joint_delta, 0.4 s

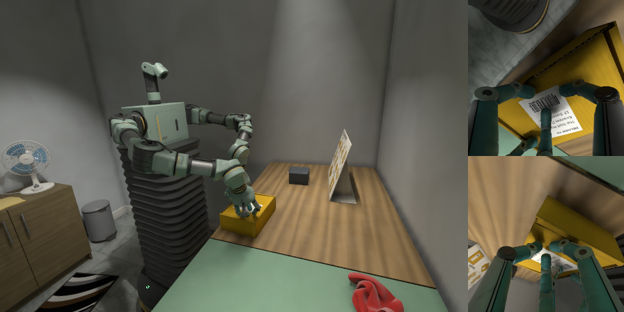R joints 79 27 -99 67 128 -66 -130, 594 -95 92, 1 46 -89, -100 2 -1, 14, tips 0 -15 146, 14 7 146, -13 8 147. L joints 83 8 -106 80 110 -81 1, 505 -16 73, 0 -6 -100, 9 99 -6, 40, tips 0 31 134, 23 -14 132, -24 -14 133. Torso joints 409. Base. Camera 965 -792 561, -50 82 -28, 86 50 -7

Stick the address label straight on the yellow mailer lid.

R489491499495494508497513t500500500i518508507m500500500 L494493505493499508494494t500492498i500500500m500499500 B500500499
